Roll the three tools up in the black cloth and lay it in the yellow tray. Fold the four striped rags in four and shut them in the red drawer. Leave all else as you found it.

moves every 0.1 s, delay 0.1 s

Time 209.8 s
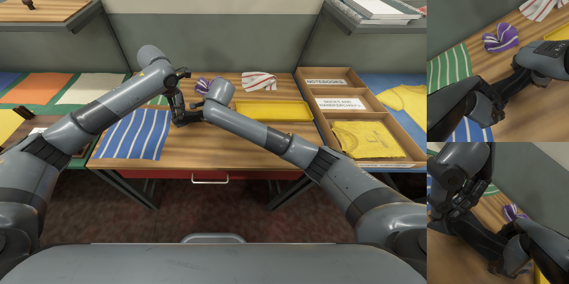C554 R495625377498600500481500598040t516519624i526575625m506575625r485569621e572591298 L467614365515588455506453412004t517463623i524443624m506443624r486443621e403576296 E500555

hold
hold
hold
hold
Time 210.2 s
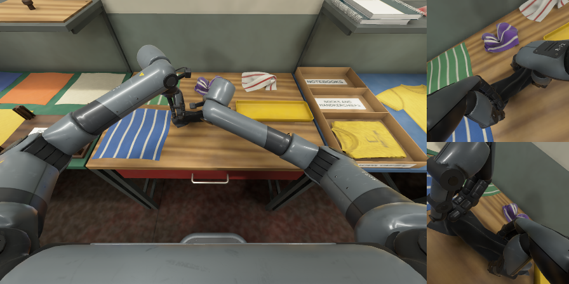C554 R495625377498600500481500598040t516519624i526575625m506574625r485569621e572591298 L467614365515588455506453412004t517463623i524443624m506443624r486443621e403576296 E500555

hold
hold
hold
hold
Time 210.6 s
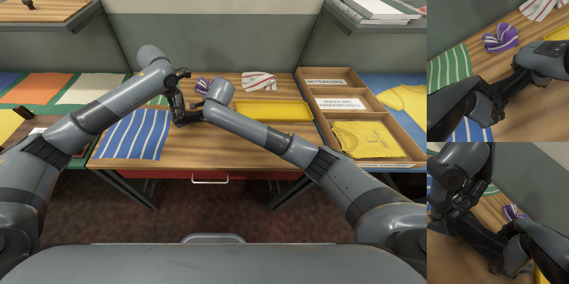C554 R495625377498600500481500598040t515519624i526575625m506574625r485569621e572591298 L467614365515588455506453412004t517463623i524443624m506443624r486443621e403576296 E500555

hold
hold
hold
hold
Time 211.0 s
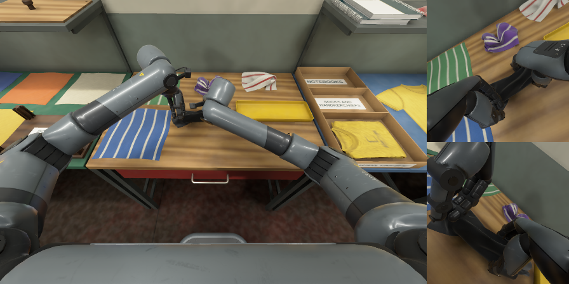C554 R495625377498600500481500598040t515519624i526575625m506574625r485569621e572591298 L467614365515588455506453412004t517463623i524443624m506443624r486443621e403576296 E500555

hold
hold
hold
Rt503523495i499487498m500492498
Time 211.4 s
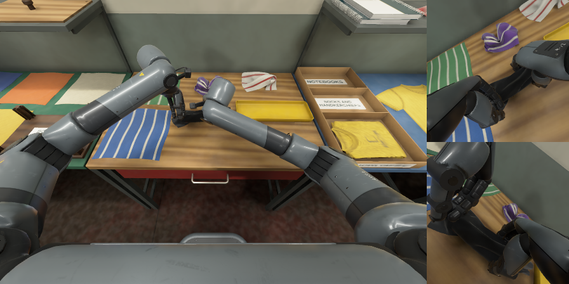C554 R495625377498600500481500598040t515519624i526575625m506574625r485569621e572591298 L467614365515588455506453412004t517463623i524443624m506443624r486443621e403576296 E500555

Rt503519496i499489498m500493498r500499500
Rt503518496i499490498m500494498
Rt502513498i499492499m500496499r500501500
R500500500t501503500i500499500m500501500r499506500
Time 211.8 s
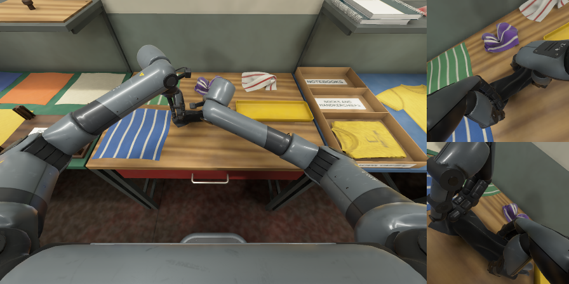C554 R495625377498600500481500598040t516518624i526576625m506574625r485569621e572591298 L467614365515588455506453412004t517463623i524443624m506443624r486443621e403576296 E500555

Rt501498500i500502500m500503500r499507500
Rt501498500r499507500
Rt501498500m500502500
Rt501497500i500502500m500503500r500504500
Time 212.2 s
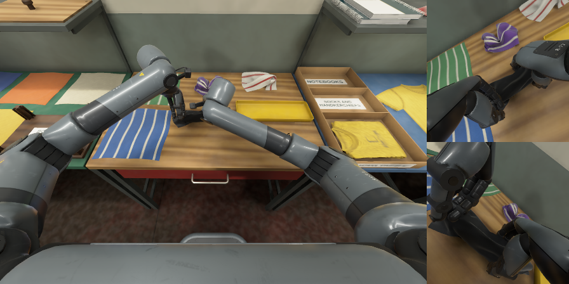C554 R495625377498600500481500598045t516516624i526578625m506577625r485577621e572591297 L467614365515588455506453412004t517463623i524443624m506443624r486443621e403576296 E500555

Rm500503500r500503500
Rt500498500i500502500
hold
Rt500497500i500503500m500503500r500503500
Rt500497500i500503500r500504500
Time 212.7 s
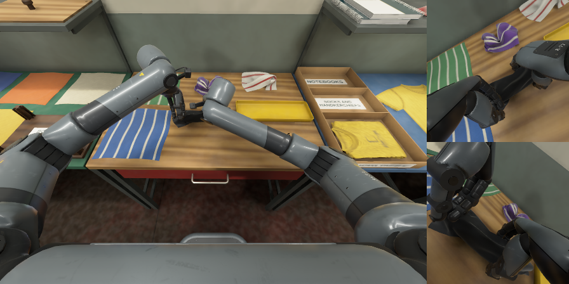C554 R495625377498600500481500598051t517513624i527580625m506580625r484580621e572591297 L467614365515588455506453412004t517463623i524443624m506443624r486443621e403576296 E500555

Ri500503500
hold
Rt500499500
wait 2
R500498499t500499500i500501500m500502500r500501500
R500496499t500497500i500503500m500503500r500503500
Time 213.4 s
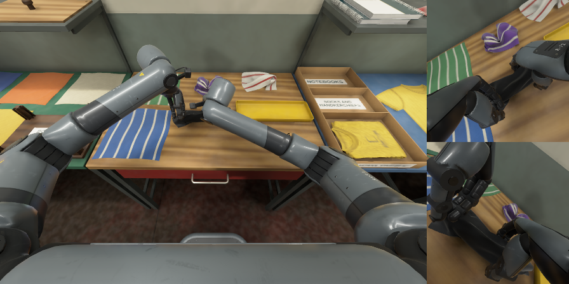C554 R495625377498600500481500598057t517510624i527583625m506583625r484584621e572591297 L467614365515588455506453412004t517463623i524443624m506443624r486443621e403576296 E500555

R500494500t500495500i500505500m500505500r500505500 L500498500
R500491501t500497500i500502500m500502500r500502500 L499497501
R500488500499500500500t500494500i501505500m500506500r500505500 L498496502499501501500
R501487500t500497500i500503500m500503500r500503500 L496496503498502501500
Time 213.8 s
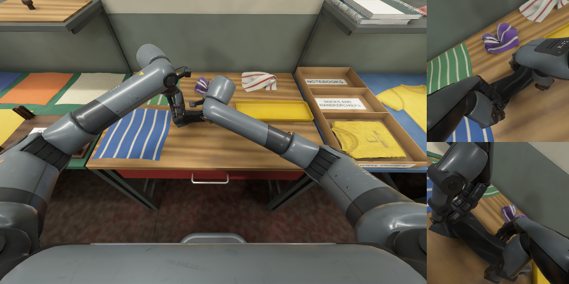C554 R495622377498600500481500598064t517506624i527587625m506587625r484588621e572590298 L467613365515588455506453412004t517463623i524443624m506443624r486443621e403576296 E500555

R502485502498500499500t500496500i500504500m500505500r500504500 L495495505498502501500
R504483504496500499500e499487509 L494493507498503501500
R510482507493502499500t500498500i500502500r500502500 L491492510498504502500
R516484509490504498500 L488492512498504502500
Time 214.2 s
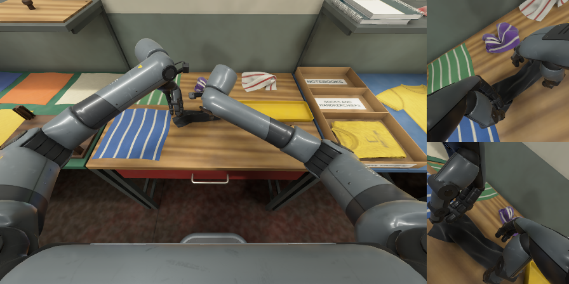C554 R496616377499600496481504598074t517502624i528592625m506592625r483592621e572587301 L465611367512587452504451413004t517463623i524443624m506443624r486443621e404573298 E500555

R519486510488504498500 L489493513498504502500
R520488511488504498500 L489494513498503502500
R521490511488504498500 L490495512498502502500
R522492511488505498500 L490496511498502502500
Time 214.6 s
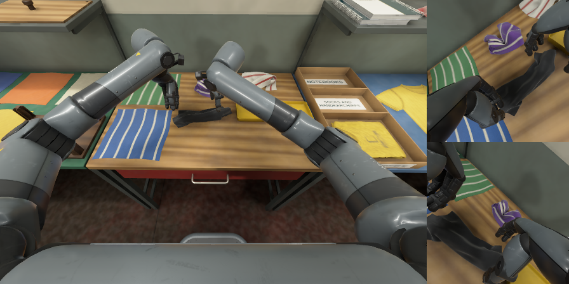C554 R504610381501598479488520597075t517501624i528592625m506593625r483593621e570580305 L460608372507585448500448415004t517463623i524443624m506443624r486443621e407570301 E500555

R523494511488505498500 L491497510498502503500
R524495512489504498500 L492497510498502503500
R524497512489504499500 L493498510498501502500
R524498511490504499500 L494499509498501502500
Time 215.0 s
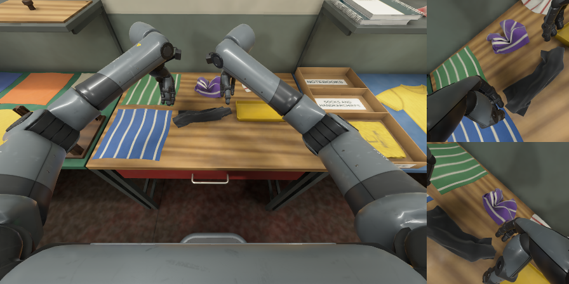C554 R514607385501592462495538592075t517501624i528592625m506593625r483593621e567574309 L455607377502583445500445417004t517463623i524443624m506443624r486443621e410566305 E500555

R519499508492503499500 L495499506
R513499505495502499500 L497499504499501501500
R507499502498501499500
hold
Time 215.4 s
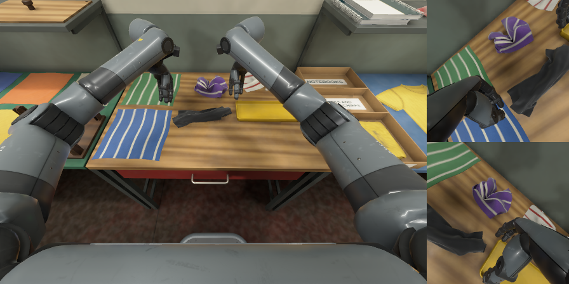C554 R523606388500587450500550587075t517501624i528592625m506593625r483593621e564568312 L453606380500582443500443418004t517463623i524443624m506443624r486443621e413564307 E500555

hold
hold
R500500499 L500500499
R500500497 L500500497 B503500500
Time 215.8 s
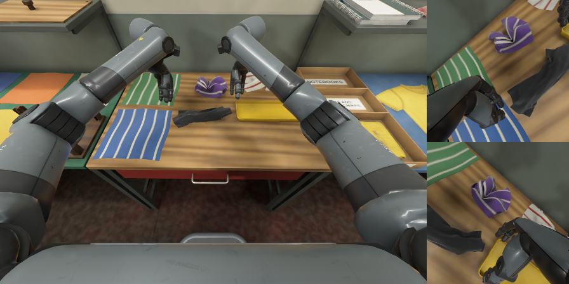C554 R523606389500587450500550587075t517501624i528592625m506593625r483593621e564568312 L453606380500582443500443418004t517463623i524443624m506443624r486443621e414564307 E500555

R500500494 L500500494 B506500500
R500500492 L500500492 B508500500
R500501490 L500501490 B510500500
R500500488 L500500487 B513500500
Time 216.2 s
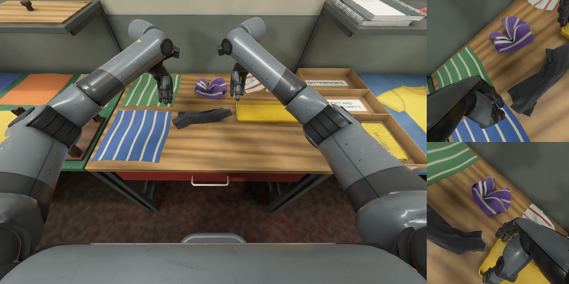C554 R523606386500587450500550587075t517501624i528592625m506593625r483593621e566570310 L453606377500582443500443418004t517463623i524443624m506443624r486443621e411565305 E500555

R500500486 L500500486 B514500500
R500500486 L500501486 B514500500
R501500486 L500500486 B514500500
R500499486 L500499487e490501493 B514500500
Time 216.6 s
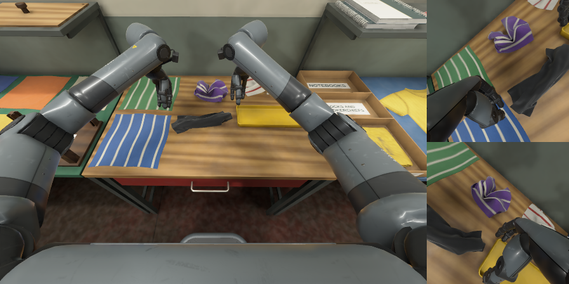C554 R523606380500587451500549587075t517501624i528592625m506593625r483593621e570574307 L453606371500582443500443418004t517463623i524443624m506443624r486443621e407567301 E500555

R500500488 L500499488e491500494 B512500500
R500500490 L500500490e493500495 B511500500
R500500491 L500500492 B508500500
R500499494 L500500494 B506500500
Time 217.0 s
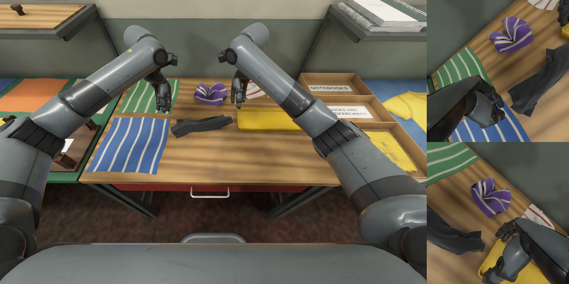C554 R523606375500587450500550587075t517501624i528592625m506593625r483593621e574577306 L453606366500582443500443418004t517463623i524443624m506443624r486443621e403567299 E500555

hold
hold
R500500499
hold
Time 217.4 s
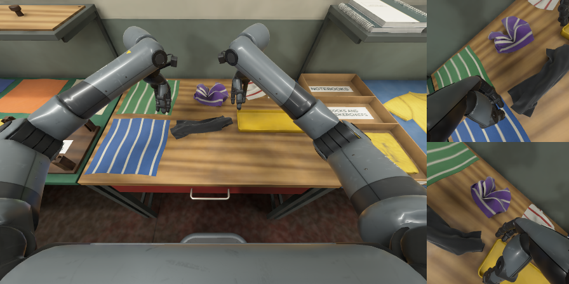C554 R523606374500587450500550587075t517501624i528592625m506593625r483593621e574577306 L453606365500582443500443418004t517463623i524443624m506443624r486443621e402568299 E500555

hold
hold
R496500500500499500500i500501500r500498500
R492501500499498500500t500503500i500499500m500499500r500495500
R487502501498497500500t500501500m500498500r500497500
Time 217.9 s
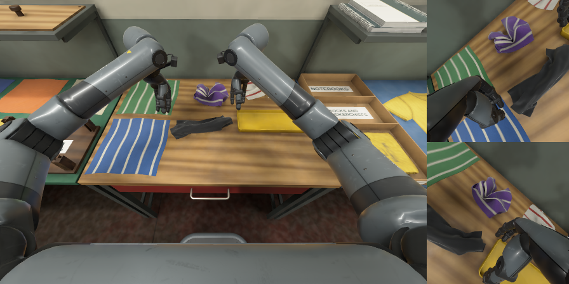C554 R522606374500587450499550587075t517501624i528593625m506593625r483592621e574577306 L453606365500582443500443418004t517463623i524443624m506443624r486443621e402568299 E500555

R482504501497497500500t500506500i499494500m500493500r501494500
R478505501496496500500t500509500i499490500m500490500r500495500
R477507501496495500500t500503500i500499500m500500499r500498500
R475508501495494499500i500501500m500499500r500498500
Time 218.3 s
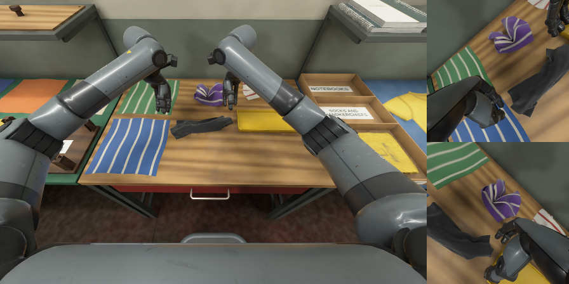C554 R514608374503584445494555583060t517508624i527585625m506585625r484585621e567575308 L453606365500582443500443418004t517463623i524443624m506443624r486443621e402568299 E500555

R475510500494494499500t500503500i500496500m500494500r501493500
R475511500494494499500t500510500i499490500m500488500r501488500
R475512500494494499500t500510500i499490500m500488500r501488500
R476513499494494499500t500510500i499489500m500495500r500495500e471485504
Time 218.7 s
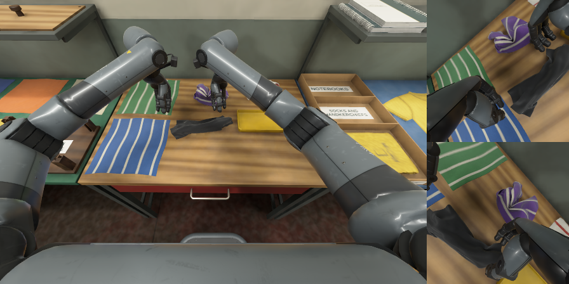C554 R503612374510578438488563577049t517514624i527580625m506578625r485576621e555572311 L453606365500582443500443418004t517463623i524443624m506443624r486443621e402568299 E500555

R479513498494494499500t500509500i499494500m500495500r500496500e473483502
R485510499496495499500t500503500i499494500m500495500r500497500e475486501
R490507499497497500500t500504500
R495503499499499500500t500504499i500495499m500499499
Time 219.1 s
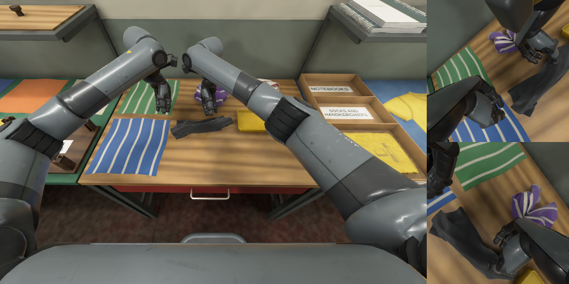C554 R495617373516572433483569570032t517522624i526571625m506571625r485570621e542565313 L453606365500582443500443418004t517463623i524443624m506443624r486443621e402568299 E500555

Rt500502500i500499500m500499500
R500500500
Ri500501500
hold
R500501500
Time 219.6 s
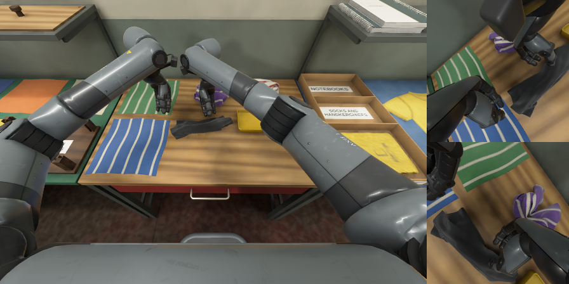C554 R494618373517572433483569570028t517524624i526569625m506569625r485569621e540564312 L453606365500582443500443418004t517463623i524443624m506443624r486443621e402568299 E500555

R500502500
R500505499
R501506499
R501507499
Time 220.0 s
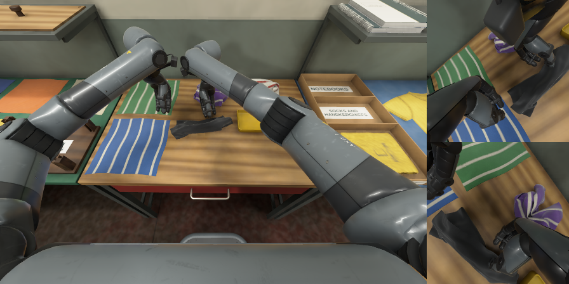C554 R495619373517572433483569570028t517524624i526569625m506569625r485569621e539565312 L453606365500582443500443418004t517463623i524443624m506443624r486443621e402568299 E500555

R501507498
R501505496
R501501494
R502500492m500501500
